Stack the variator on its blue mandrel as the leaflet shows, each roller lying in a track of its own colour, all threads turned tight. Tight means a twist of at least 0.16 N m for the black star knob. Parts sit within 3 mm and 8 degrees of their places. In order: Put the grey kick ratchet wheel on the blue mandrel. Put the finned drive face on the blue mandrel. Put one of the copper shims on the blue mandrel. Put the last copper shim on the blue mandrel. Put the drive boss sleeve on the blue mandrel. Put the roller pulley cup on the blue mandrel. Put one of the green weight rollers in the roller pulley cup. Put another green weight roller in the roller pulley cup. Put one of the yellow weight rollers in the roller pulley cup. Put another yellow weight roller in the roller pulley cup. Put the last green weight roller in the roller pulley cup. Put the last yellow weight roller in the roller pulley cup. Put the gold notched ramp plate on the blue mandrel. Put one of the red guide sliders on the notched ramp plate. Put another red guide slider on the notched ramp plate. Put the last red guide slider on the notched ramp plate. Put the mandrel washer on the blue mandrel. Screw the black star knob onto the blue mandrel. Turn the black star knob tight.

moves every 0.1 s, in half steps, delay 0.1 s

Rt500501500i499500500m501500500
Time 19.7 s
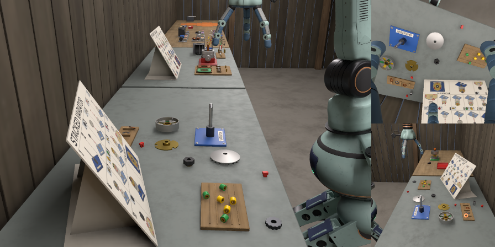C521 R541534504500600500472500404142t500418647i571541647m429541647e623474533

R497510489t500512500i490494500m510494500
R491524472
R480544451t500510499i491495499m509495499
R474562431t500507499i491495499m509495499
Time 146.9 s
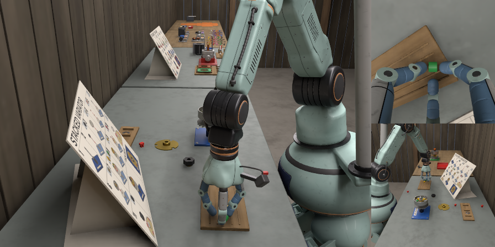C521 R520619418500600500410500457018t500483647i515509647m485509647e553492467

Rt500504500i496498500m504497500
Rt500504501i497498501m503498501
Ri496498500m504498500
Rt500502498i497498498m503499498
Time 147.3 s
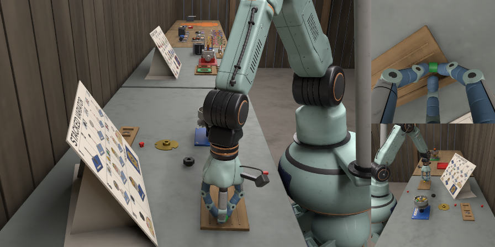C521 R520619418500600500410500457013t500485647i513508647m488506647e553492467

hold
hold
Ri499497499
hold
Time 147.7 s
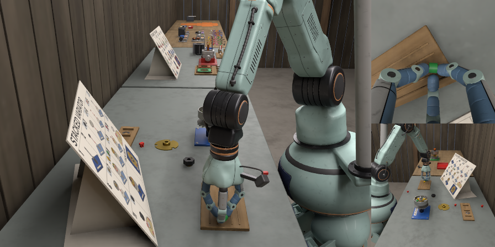C521 R520619418500600500410500457011t500485646i512508646m491506645e553492467

hold
R500486500
R500468503
R499452516
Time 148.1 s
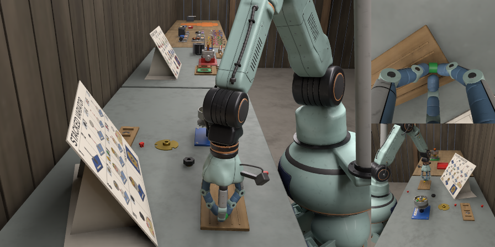C521 R520617418500600500410500457011t500485646i512508646m491506645e554492467

R495444534501500501500
R492444567503500503500
R488450594503500506500
R487460609504500507500
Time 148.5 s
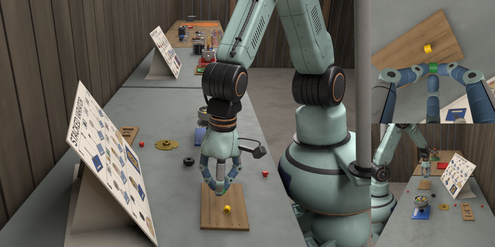C521 R519605429498600501410499457011t500485646i512508646m491506645e559485477

R487466615507500507500
R487470615509500508500
R486472616507498510500
R486474616507498510500
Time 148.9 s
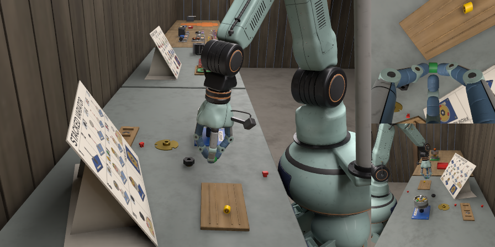C521 R515597457491599505410494456011t500485646i512508646m491506645e572477495

R487474618509500511500
R489474616510500510500
R489474616510500510500i499496498
R489476616509500511500
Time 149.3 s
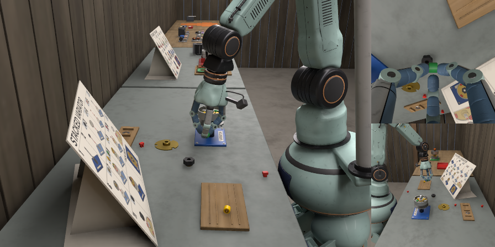C521 R513592480485598509411490455011t500485646i512508646m491506645e582475502

R490476618509500511500
R493476618510500510500
R496476618510500510500
R501476620507500510500
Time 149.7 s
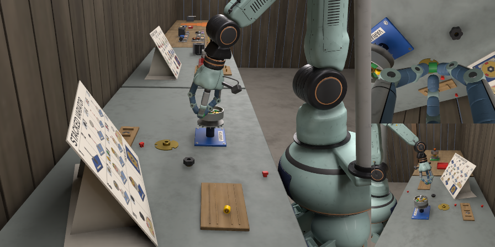C521 R511586505477596514412486454011t500485646i513507646m491506645e593473503

R507476620507500510500
R514478619509500508500
R518486611507502507500
R518502594
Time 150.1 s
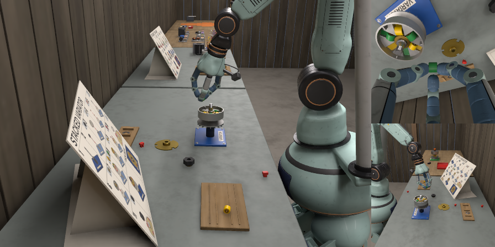C521 R514581534470594518413481453011t500485646i513507646m491506645e599473495

R516518573506500503500
R510530545
R505532518
R502520504i497498499
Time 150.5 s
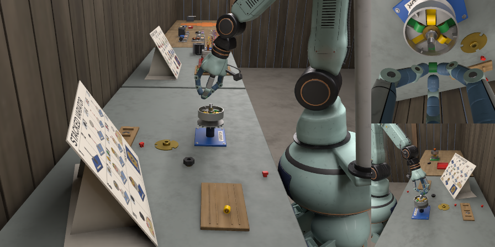C521 R517587544469593520414481453011t500485646i513507646m491506645e593473495

hold
hold
R499514501494500494500
R497528503491500489500
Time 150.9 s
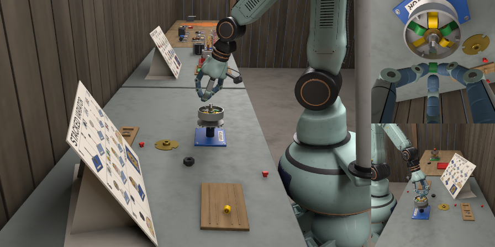C521 R517588544469593520414482453011t500485646i513508646m491506645e593473495

R497532503493500490500
R500528500497500494500
R501524499
R500518500
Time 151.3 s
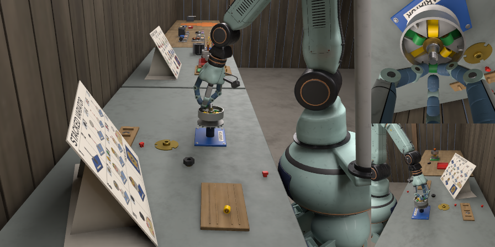C521 R517595544475596516413485454011t500485646i512508646m491506645e584474500

R500510500
hold
hold
hold
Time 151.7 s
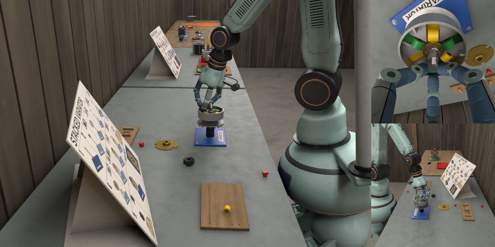C521 R517596544475596516413485454011t500485646i512508646m491506645e583474500

Rt500501500i499498499
Rt500501500i499500500
Rt500498500i502501500m498501500
hold
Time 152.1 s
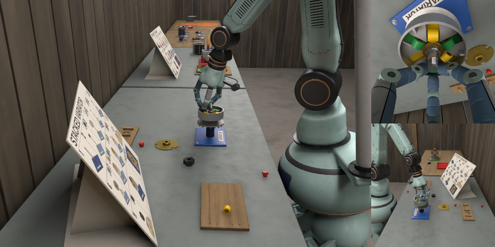C521 R517596544475596516413485454011t500484646i513508646m491506645e583474500

hold
Rm498501500
Ri501500500m497502501
Rm496502501
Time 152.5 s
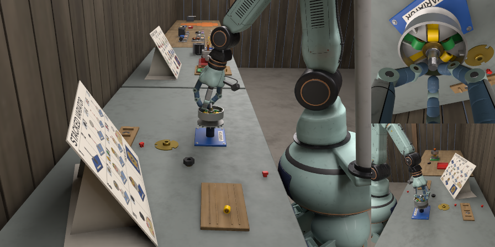C521 R517596544475596516413485454015t500483646i514509646m489507645e583474500

hold
Rt500499500m498501501
hold
hold
R500484500t500496500i504502500m496502500
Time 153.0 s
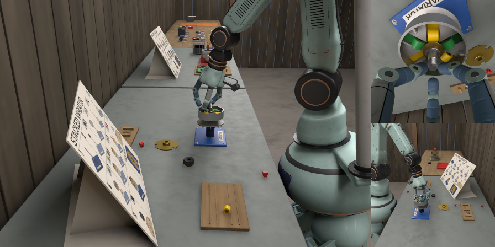C521 R517596544475596516413485454019t500482646i515509646m485509646e583474500

R500464500
R500446497
R500438492499500499500
R499446466499498499500
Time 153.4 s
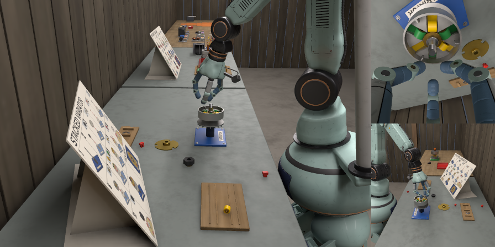C521 R517586543475596516413485454027t500478646i519510646m481511646e591473496

R498462435498496496500
R499482408498496493500
R499500391498494493500
R500510384497492494500
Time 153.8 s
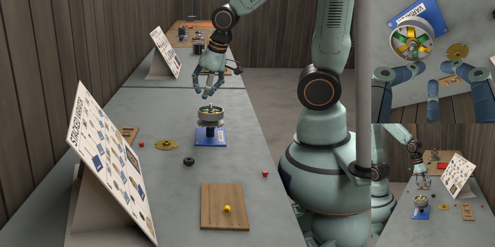C521 R517581525479597515414488451027t500478646i519511646m481511646e601473497

R501514380496490493500
R504516380496490490500
R504518380494490489500
R504520382493488490500
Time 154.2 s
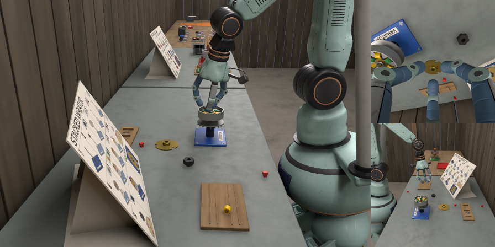C521 R517583502483598512416492446027t500478646i519511646m481511646e600473503

R506520381493488490500
R507520382493488490500
R507522382493488490500
R509522381493488490500
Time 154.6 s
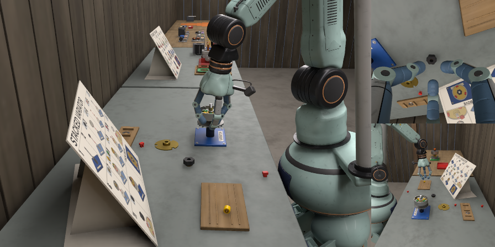C521 R518587477489599508421496439027t500478646i519511646m481511646e589474505

R510522380493490490500
R509524381493490490500
R507526382493490490500
R507532382494492492500
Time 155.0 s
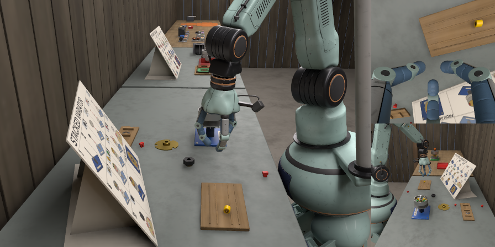C521 R520593448496600503426499433027t500478646i519511646m481511646e572477494

R510538388494492494500
R509548409494494494500
R506554433496496496500
R502550463
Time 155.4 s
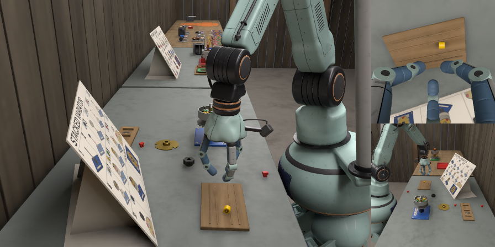C521 R522601429500600501428501430027t500478646i519511646m481511646e564481483

R501540487497498500500
R501522499
hold
R500502500
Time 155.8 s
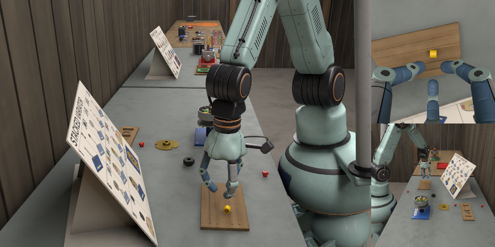C521 R522607426500600500429500429027t500478646i519511646m481511646e560485477

hold
hold
hold
R500516500
R501534499
